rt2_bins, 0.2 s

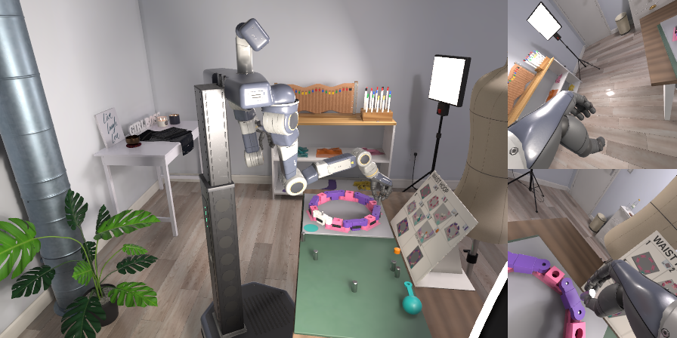R 567 -184 130, -1 0 -100, 98 -17 -1, 9, tips 15 34 124, 24 56 126, 6 60 125, -10 42 56, -22 42 51. L 303 471 212, 0 0 -100, -100 -8 0, 49, tips 15 -15 124, 21 -79 125, 4 -79 125, -12 -79 122, -28 -81 109. Base. Camera -400 -1278 849, 31 87 -38, 94 -35 -4

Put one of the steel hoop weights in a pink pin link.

0 146 163 125 128 127 149 255 128 128 128 128 128 128 128 128 128 128 128 128 128 128 128 128 128 128 128 128 128 125 128 128 128 128 128 128 128 128 128 128 128 128 128 128 128 128 128 128
